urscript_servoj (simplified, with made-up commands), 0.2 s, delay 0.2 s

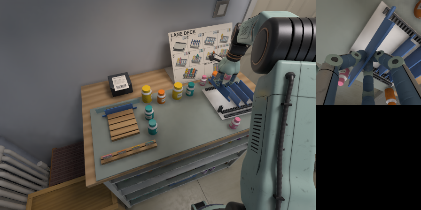R joints 32 36 74 7 65 53, 493 -300 993, -1 5 -100, 4 -100 -5, 1, tips 0 -12 146, 5 3 146, -6 3 146. Torso joints 272. Base. Head -19 50. Camera 46 185 1518, 61 -21 -76, -32 -95 0
servoj([0.5590, 0.6267, 1.2927, 0.1210, 1.1364, 0.9183])
rq_move(254)
set_thumb([0.000, -0.012, 0.146])
set_index([0.005, 0.003, 0.146])
set_middle([-0.006, 0.003, 0.146])
set_torso([0.272])
set_base([0.000, 0.000, 0.0000])
set_head([-0.3296, 0.8660])

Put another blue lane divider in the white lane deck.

servoj([0.6341, 0.7520, 1.2055, 0.1283, 1.1010, 0.9194])
set_thumb([0.000, -0.002, 0.141])
set_index([-0.008, -0.004, 0.137])
set_middle([0.006, -0.003, 0.137])
